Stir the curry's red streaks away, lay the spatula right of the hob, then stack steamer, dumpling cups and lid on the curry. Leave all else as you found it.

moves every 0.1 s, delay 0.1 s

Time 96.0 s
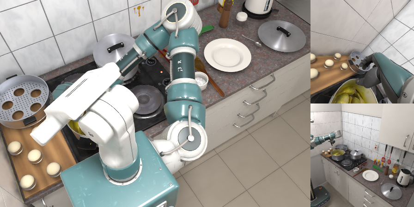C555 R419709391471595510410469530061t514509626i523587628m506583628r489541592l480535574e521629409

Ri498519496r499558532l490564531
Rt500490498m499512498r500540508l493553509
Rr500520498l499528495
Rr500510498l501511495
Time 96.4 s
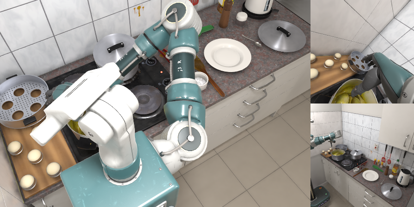C555 R418709391471595510410469530096t515488623i521606624m504606626r488601623l472598606e521629409

Rr500506499
hold
hold
hold
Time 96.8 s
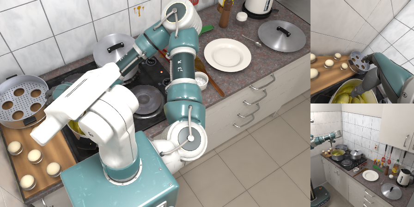C555 R418709391471595510410469530096t515488623i521606624m504606626r488607622l472604603e521629409

hold
hold
hold
hold
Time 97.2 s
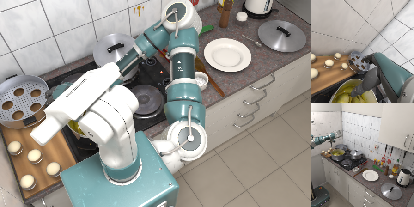C555 R418709391471595510410469530096t515488623i521606624m504606626r488607622l472604603e521629409

hold
hold
R492504507t500505501i500496501m500499499r500499500l500499500
R483509516t500511501i500490501m500493499r500493500l500495503
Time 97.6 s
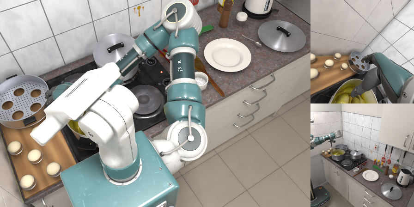C555 R417709392471595510410469530096t515489623i521604625m504606625r488607622l472603603e520630409

R474513526t500515501i500486501m500488500r500488500l500492504
R468516532t500513500i500488500m500487500r500489500l500489505e476511502
R465518535t500512500i500489500m500487500r500489500l500491504e471512501
R464518535t500513500i500489500m500488500r500488500l500491502e471515501
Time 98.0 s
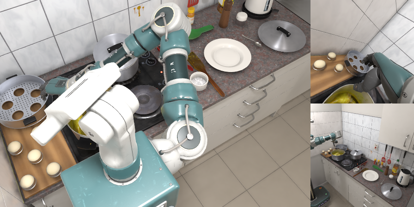C555 R404717406471595509410470530068t515506624i521588626m504591625r488593622l472591609e510634410

R465518535t500507500i500490500m500488500r500489500l500489501e470518500
R465520534t500505500i500496500m500495500r500490500l500496500e467520498
R467526530i500497500m500495500r500495500l500497500e467527497
R469531525t500506500i500496500m500499500r500497500l500498500e468534496
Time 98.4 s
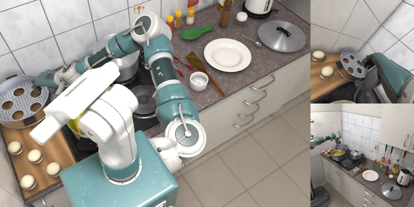C555 R389726421471595509409470530050t515515624i521579626m504580625r488580622l472583610e496642410

R474537519501501500500t500501500i500499500m500498500l500499500e470537494
R478539513t500505500i500497500m500498500l500499500
R485534506t500498500i500501500m500499500
R490524503
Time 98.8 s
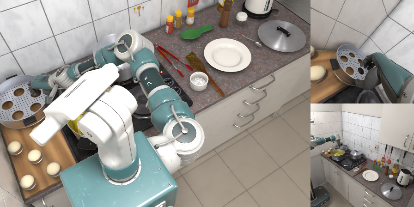C555 R379742427471595510410470530043t515519624i521576626m504578625r488579622l472581610e485657407

R495512500
hold
hold
hold
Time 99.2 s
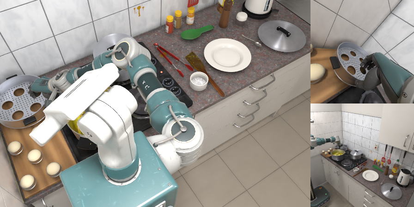C555 R378745428471595510410469530047t515516624i521577626m504578625r488579622l472580610e484661406

hold
hold
R500500499
R501500499
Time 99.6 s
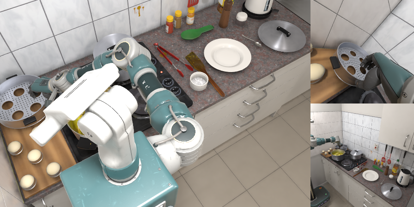C555 R378745428471595510410469530047t515516624i521577626m504578625r488579622l472580610e484661406

hold
hold
hold
R499509497
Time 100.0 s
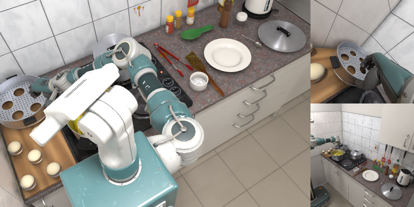C555 R378745428471595510410469530047t515516624i521577626m504578625r488579622l472580610e484661406

R499519497
R499525496
R499525497
R500524497
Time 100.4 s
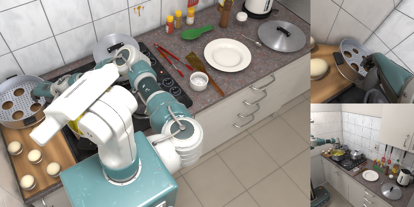C555 R378755427471595510410470531047t515516624i521577626m504578625r488579622l472580610e483671405

R500520497
R500511497500500501500
hold
R500499499
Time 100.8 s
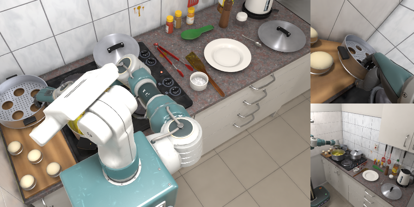C555 R378760427470595510410469531047t515516624i521577626m504578625r488579622l472580610e484677404

hold
Rt500503500i500497500m500498500r500497500l500499500
Rt500505500i500495500m500495500r500495500l500497500
Ri500494500r500495500l500497500
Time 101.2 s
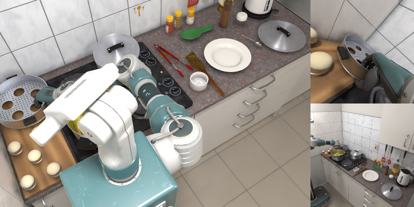C555 R378760427470595510410469531042t515518624i521575626m504576625r488576622l472579610e484677403

Rt500504500i500494500m500495500r500495500l500497500
Rt500504500i500494500m500495500r500494500l500497500
Rt500504500i500494500m500495500r500494500l500496500
Rt500504500i500494500m500495500r500494500l500496500
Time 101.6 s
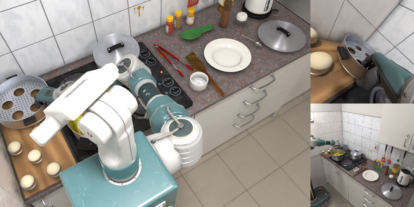C555 R378760427470595510410469531030t515523624i521567626m504569625r488569622l472575610e484677403

Rt500504500i500494500m500495500r500494500l500496500
Rt500504500i500494500m500495500r500494500l500496500
Rt500504500i500494500m500495500r500494500l500495500
Rt500505500i500494500m500495500r500494500l500495500
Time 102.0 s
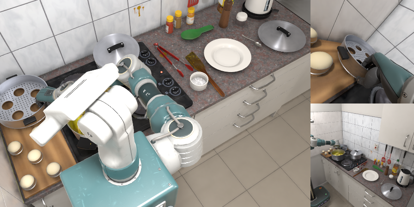C555 R378760427470595510410469531018t515528624i521559626m504563625r488561622l472569610e484677403

Rt500505500i500493500m500495500r500494500l500494500
Rt500505500i500493500m500495500r500494500l500494500
Rt500505500m500495500r500499499l500498500
Rt500505500m500495500
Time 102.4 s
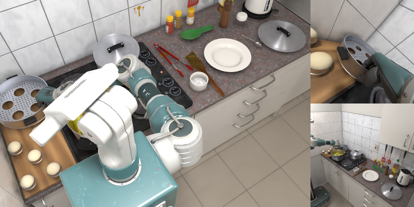C555 R378760427470595510410469531006t515533625i521553626m504557625r488556622l472563610e483677403

Rt500501500m500495500
Rt500502499i500495498m499500500l500498500
Rt501514495i499489496m500499498r500499500
Rt503526490i498484494m500496497r500498499l501497499
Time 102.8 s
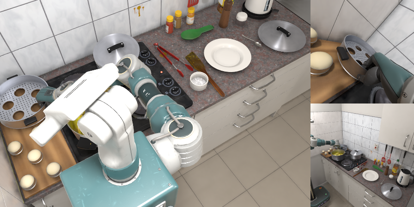C555 R378760427471595510410469531002t515535624i521550626m504553625r488557621l472563610e483677403

Rt504533485i498482492m501493497r500497499l501497499
Ri499481491r500497499
Ri500480491l500498500
Ri499481491
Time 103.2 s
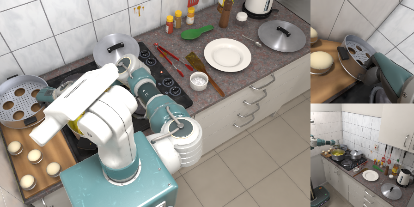C555 R378761427471595509410470531000t515537624i520550626m505551624r487555621l472562609e483676403

hold
hold
R501488498501500502500m500496497l499497499
R503475497
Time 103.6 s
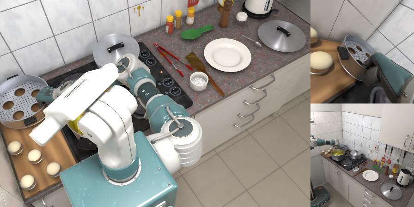C555 R378759426471595509410470531000t516536624i522550626m505550623r488555621l473561609e484675404

R505460496502499503500
R507451495502499504500e518471512
R507449494502499505500e519468510
R507450495502499505500
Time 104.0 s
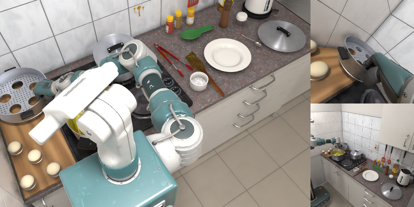C555 R381741425468594511411466529000t516536624i522550626m505550623r488554621l472561609e491661409

R510453495501498504500
R514455495501497504500
R525463494501496504500
R536473493501495503500
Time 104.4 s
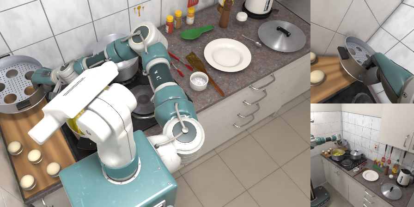C555 R388723424464593511411462525000t516536624i522550626m505550623r488554621l472561609e501648412

R544485493501494503500
R546494494501494502500
R547499494500494501500
R546500494500493501500
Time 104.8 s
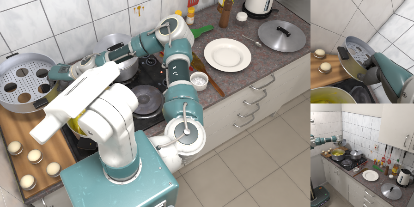C555 R408719422462592508409461517000t516536624i522550626m505550623r488554621l472560609e522646413

R546499493500493502500
R547500493500493502500
R547499494500494501500
R547499494501494501500
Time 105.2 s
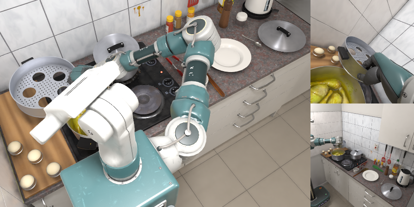C555 R429720420461592504408461509000t516536624i522550626m505550623r488554621l472561609e542645410

R546499493500493501500
R547500493500493501500
R547499494500493502500e543505479
R546499494500493502500e542508477
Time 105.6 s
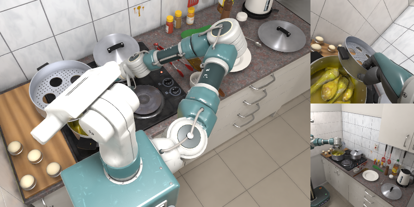C555 R449720418461592501408461499000t516536624i522550626m505550623r488554621l472561609e559643402

R546499494500494501500e540511475
R543499494500494501500e540516473
R536500495500495501500t503531485r501497499e534519475
R526499496500496501500e523516481
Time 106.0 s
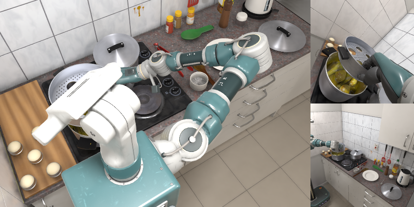C555 R468720416461592498408461491000t516536624i522550626m505550623r488554621l472561609e575648391

R514499498
hold
hold
hold
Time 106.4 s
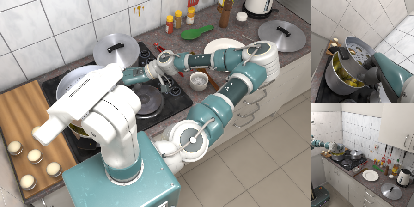C555 R471720416461592497408461490000t516536624i522550626m505550623r488554621l472560609e578650389

hold
hold
R500497497500500503500
R500496497
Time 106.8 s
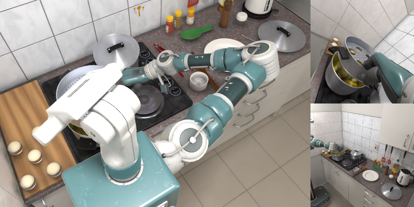C555 R472720415461592497409461490000t516536624i522550626m505550623r488554621l472560609e578650389

hold
hold
hold
R500502497499500499500
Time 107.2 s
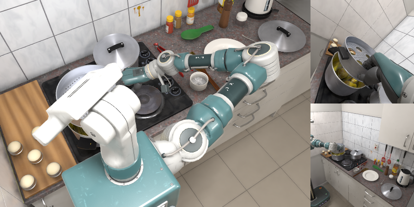C555 R472720415460592497409460490000t516536624i522550626m505550623r488554621l472560609e578650389

R501505496498500497500
R500508496498500496500e496500504
R500509496499500496500e496501504
R500510497499500498500e497504503
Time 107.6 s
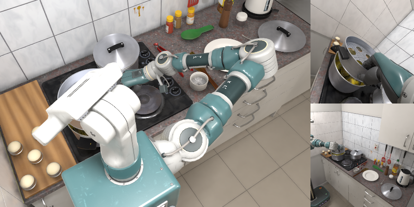C555 R472724415468594494406467490000t516536624i522550626m505550623r488554621l472560609e576649391

R500508497e500506501
R501503497e503508498
R501499498e504505497
Re502505498
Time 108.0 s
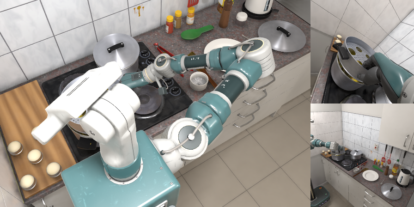C555 R472727414469595494406468491000t516536624i522550626m505550623r488554621l472560609e575650392

hold
hold
R499499498501500501500l501499500e503504498
R499500498e503506498
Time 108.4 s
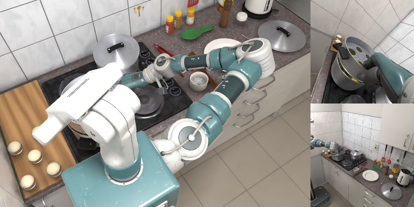C555 R472727415469595494406469490000t516536624i522550626m505550623r488554621l473560609e575650392

R499501497e503507498
R499501498e503507498
R500502498500501502500e501508499
R500502498e503508498
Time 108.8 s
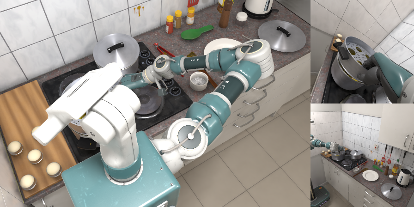C555 R472729414469595495405469491000t516536624i522550626m505550623r488554621l473561609e575652392

R500502498e504508497
R500502498e503508498
R500501498e503508498
R501502498e502507498
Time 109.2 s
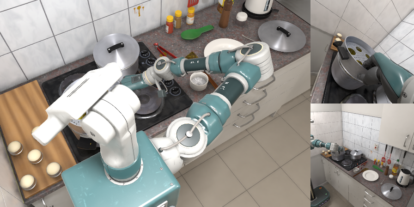C555 R472731414469595495406468491000t516536624i522550626m505550623r488554621l473561609e575654392

R501503498l499499500e502507499
R501502498500500502500e501507499
R501502498e501505500
R500502498e500504501
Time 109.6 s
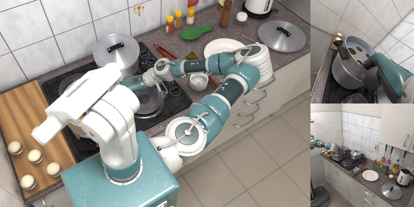C555 R472733414468595495406468491000t516537624i522550626m504551623r488554621l473561609e575655392

Re500503501
R500498498
hold
hold
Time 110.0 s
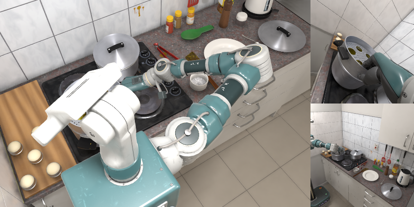C555 R472733414468595495406468491000t516537624i522550626m504551623r488554621l473561609e575655392

R501498498
hold
hold
hold
